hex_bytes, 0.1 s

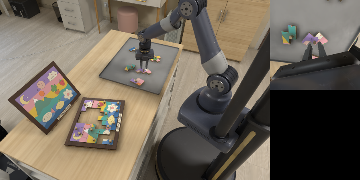R 56 787 960, 0 100 -1, 100 0 8, 23. Base. Camera 1645, 0 72 69, 100 0 0

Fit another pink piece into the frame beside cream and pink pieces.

8067FE803800800800CB9800800800
